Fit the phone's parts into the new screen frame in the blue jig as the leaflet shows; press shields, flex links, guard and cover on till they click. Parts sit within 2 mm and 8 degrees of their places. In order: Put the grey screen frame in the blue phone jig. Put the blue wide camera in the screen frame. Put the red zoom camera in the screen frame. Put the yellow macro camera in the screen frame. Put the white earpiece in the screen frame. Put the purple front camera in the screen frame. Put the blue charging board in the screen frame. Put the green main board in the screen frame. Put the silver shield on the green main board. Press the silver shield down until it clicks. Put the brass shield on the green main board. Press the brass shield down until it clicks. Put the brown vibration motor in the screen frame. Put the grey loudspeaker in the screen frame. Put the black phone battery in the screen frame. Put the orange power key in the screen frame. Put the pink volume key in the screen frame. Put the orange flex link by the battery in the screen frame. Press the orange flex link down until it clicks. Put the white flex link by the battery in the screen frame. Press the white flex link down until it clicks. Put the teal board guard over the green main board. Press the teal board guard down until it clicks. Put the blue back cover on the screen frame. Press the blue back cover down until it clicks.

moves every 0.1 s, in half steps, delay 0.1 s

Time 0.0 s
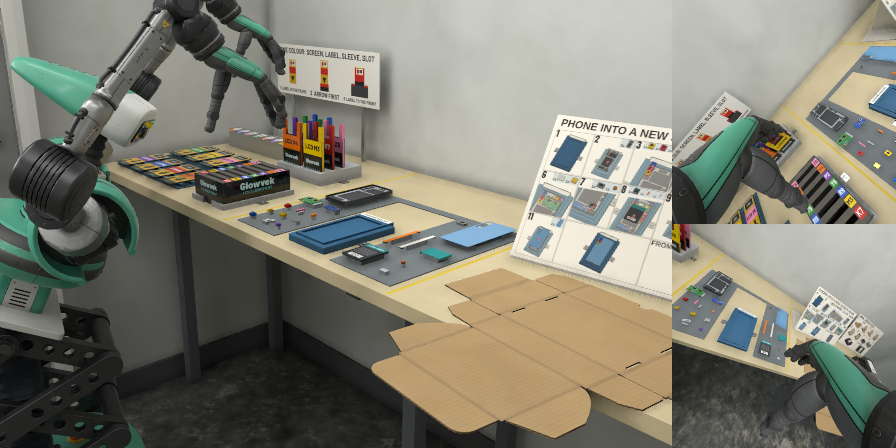C518 R458555557500600501592500540096t515488623i521606624m504606625r487607622l472604602e397565501 L451548687500600500409500459096t515512623i521394624m504394625r487393622l472396602e373558704

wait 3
Re500496496 L500502500e498496504
R500502500 Le494494508
Re497490490 Le491490509
Re497490488 L500502500e491490509
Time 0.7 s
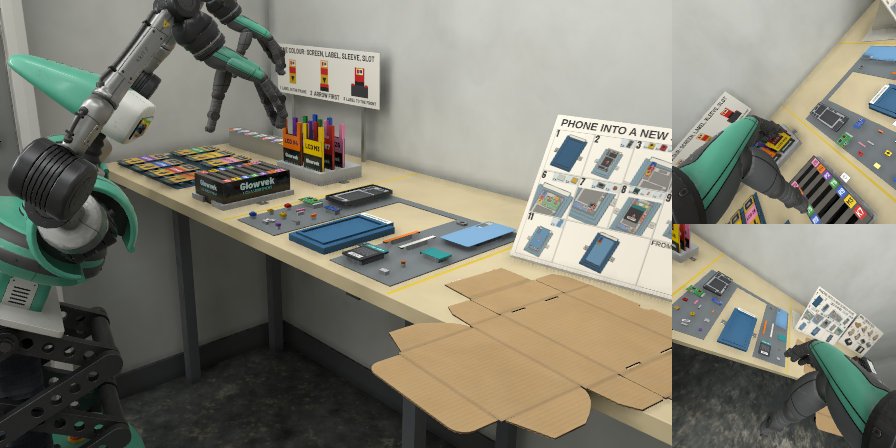C518 R458555557500600501592500540096t515488623i521606624m504606625r487607622l472604602e397564500 L451548687500600500409500459096t515512623i521394624m504394625r487393622l472396602e373557705

Re497488488 Le489486509
Re499488486 Le489484511
Re497486486 Le487482511
R500502502e497482484 Le485480511
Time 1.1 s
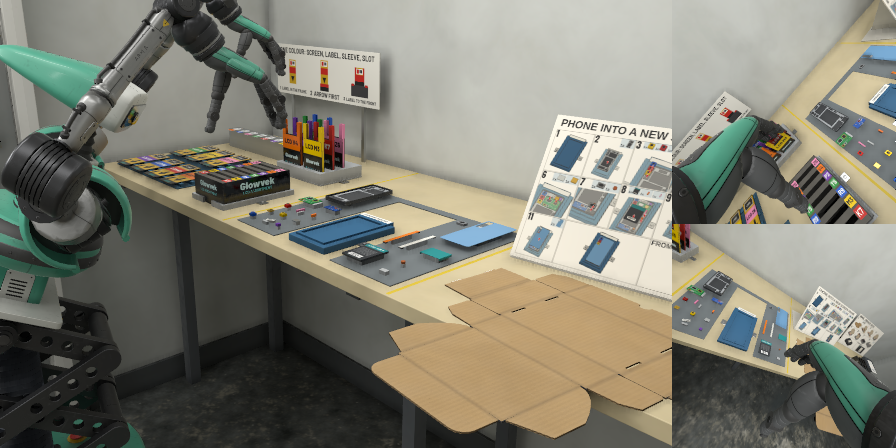C518 R458555557500600501592500540096t515488623i521606624m504606625r487607622l472604602e396562497 L451548687500600500409500459096t515512623i521394624m504394625r487393622l472396602e371555706

Re497482484 Le485478513
Re497482482 Le483476513
Re497482482 Le481474511
Re499482482 L500502500e481472511
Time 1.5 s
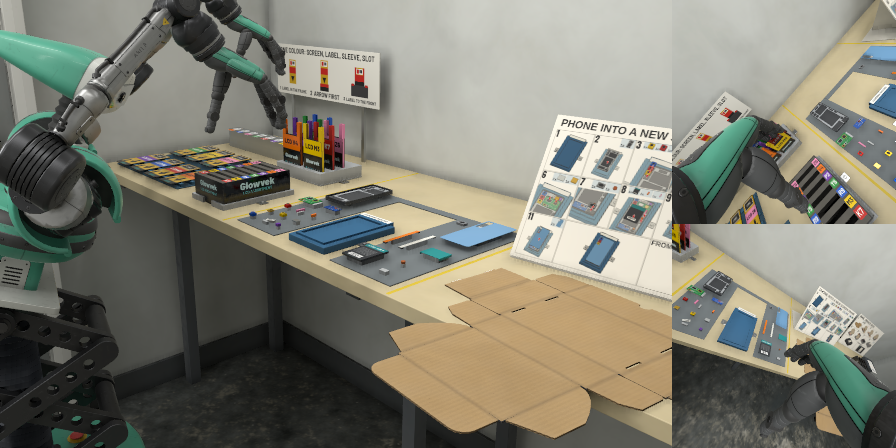C518 R458555557500600501592500540096t515488623i521606624m504606625r487607622l472604602e395558494 L451548687500600500409500459096t515512623i521394624m504394625r487393622l472396602e368550709

Re499482482 Le479470511
Re499482482 Le479468509
R498500500e501484484 Le480468507
R498500502e503486486 Le482468507
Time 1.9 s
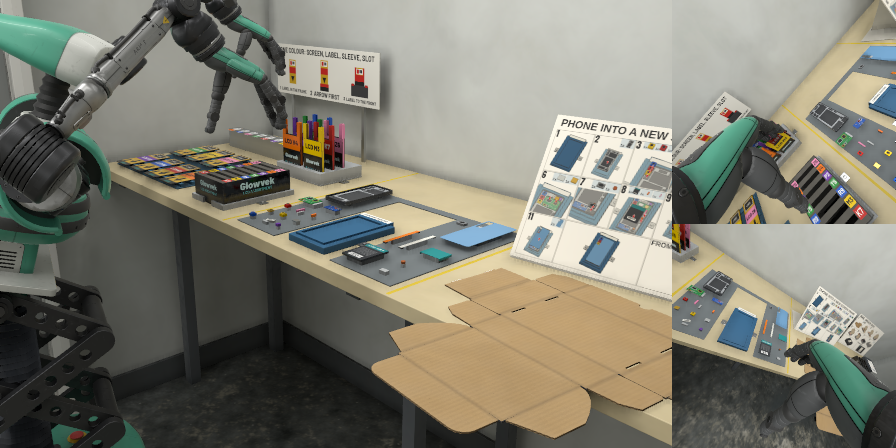C518 R459555557499600501592500540096t515488623i521606624m504606625r487607622l472604602e395555490 L451548687500600500409500459096t515512623i521394624m504394625r487393622l472396602e364544710

Re505488486 L500502500e482470505
Re505492488 Le482468505
R500500500500498500500e511500491 Le484470503
R498498502e512504493 Le486472503
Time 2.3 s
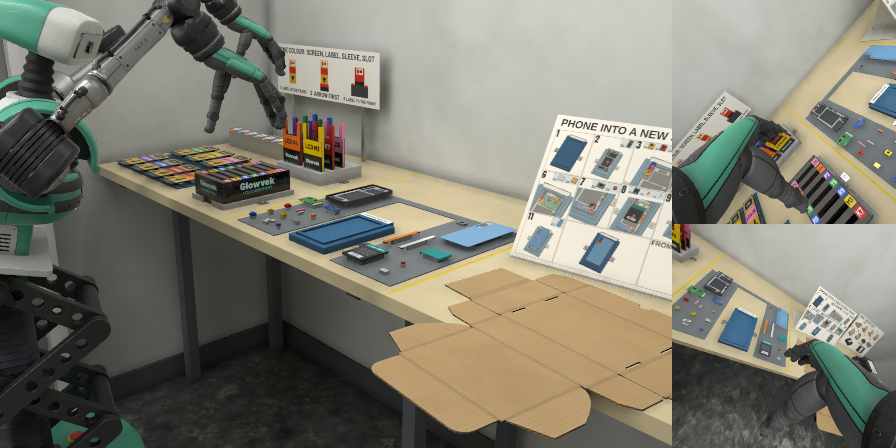C518 R458555557499600501592500540096t515488623i521606624m504606625r487607622l472604602e396552487 L451549688500600500409500459096t515512623i521394624m504394625r487393622l472396602e359536712

Re497484492 Le486470503
Re471454486 Le484466501
Re459438485 L498498500e484466501
Re463440488 Le486470501
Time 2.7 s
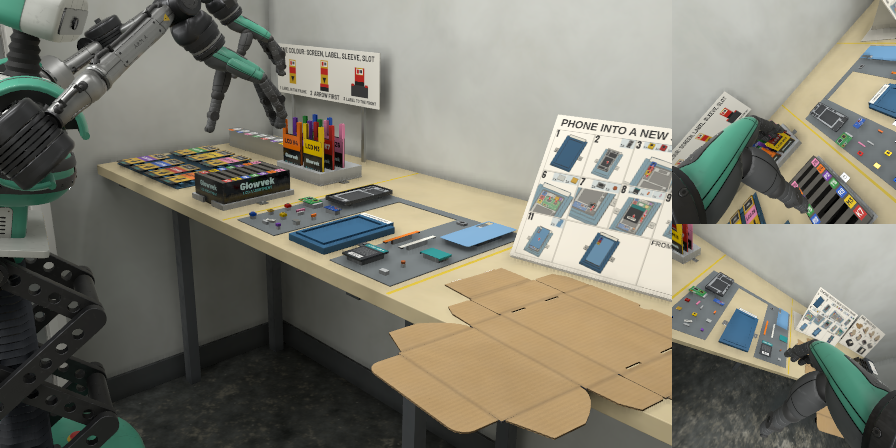C518 R458555557499600501592500540096t515488623i521606624m504606625r487607622l472604602e393545485 L451549688500600500409500459096t515512623i521394624m504394625r487393622l472396602e356529712

Re471448490 Le488472501
R500500500e475452490 Le488472501
Re477452491 L500500500e488470499
Re480452493 Le488470499
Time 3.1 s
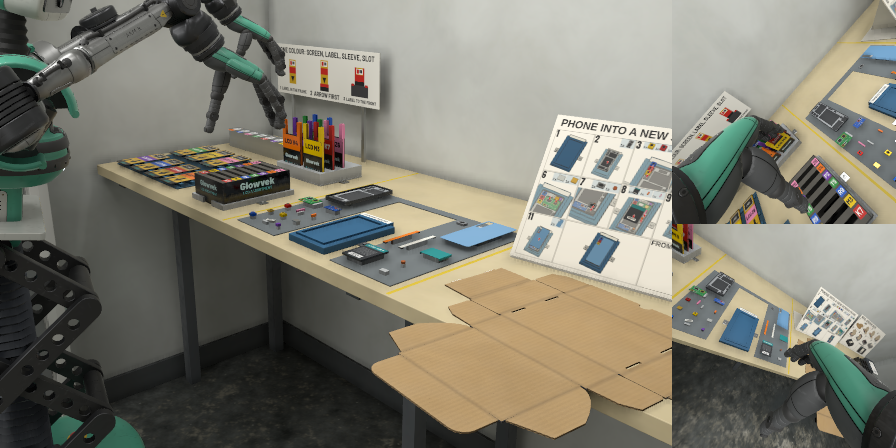C518 R458555557499600500592501540096t515488623i521606624m504606625r487607622l472604602e389538484 L451549688500600500409500459096t515512623i521394624m504394625r487393622l472396602e354525712

R498498500e482454493 Le490472499
Re484456493 L498498500e490472499
Re486458493 Le490470499
R498498500e488458495 Le492470499
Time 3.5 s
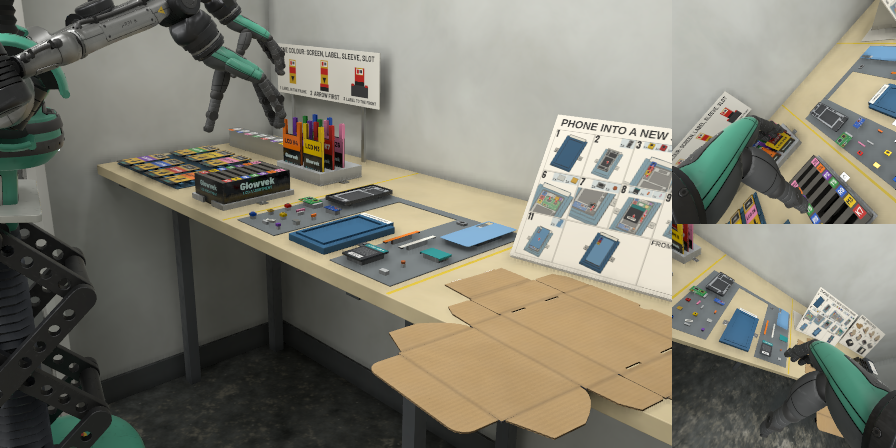C518 R458555557499600500592500540096t515488623i521606624m504606625r487607622l472604602e385526482 L451548688500600500409500459096t515512623i521394624m504394625r487393622l472396602e352517711

R498498502e490460495 Le492470498
Re492464496 Le494474498
Re494470496 Le496480500
Re494476496 Le496482500
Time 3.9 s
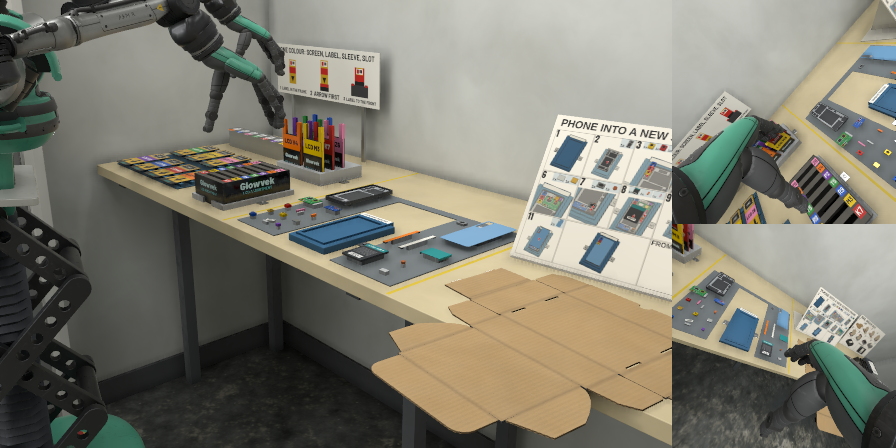C518 R458555557499600500592500540096t515488623i521606624m504606625r487607622l472604602e384520482 L451549687500600500409500459096t515512623i521394624m504394625r487393622l472396602e351513711

R500498500e496480498 L500498500e496486500
Re496486498 Le498488500
Re496488498 Le498490500
Re498492498 L500496500e498492500
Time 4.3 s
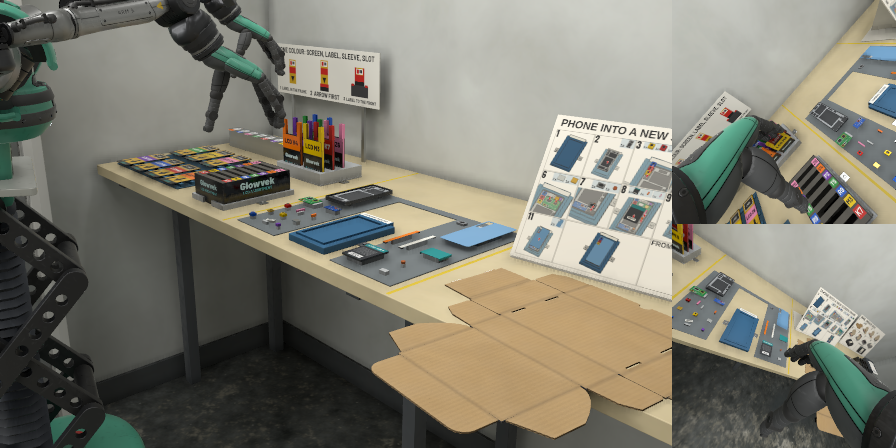C518 R458555557499600500592500540096t515488623i521606624m504606625r487607622l472604602e383516481 L451548688500600500409500459096t515512623i521394624m504394625r487393622l472396602e350510711

Le498494500
hold
R498498500
hold
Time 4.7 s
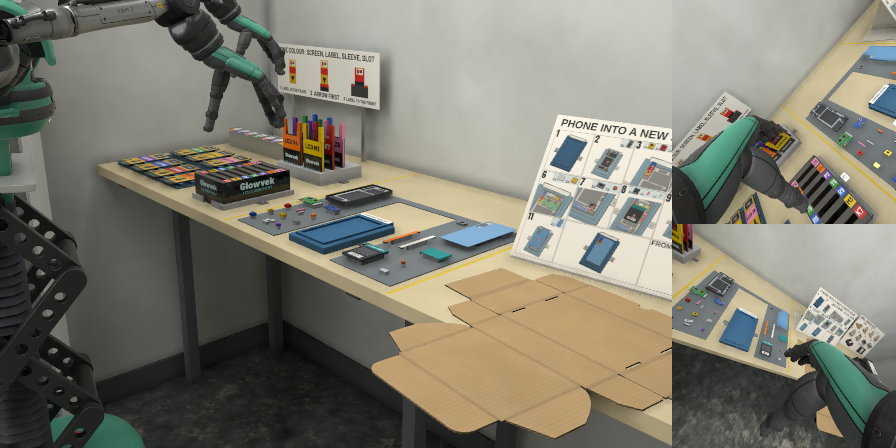C518 R458555557500600500592500540096t515488623i521606624m504606625r487607622l472604602e383515481 L451548688500600500409500459096t515512623i521394624m504394625r487393622l472396602e350509711

hold
hold
B502496501
B507490504
B513481508
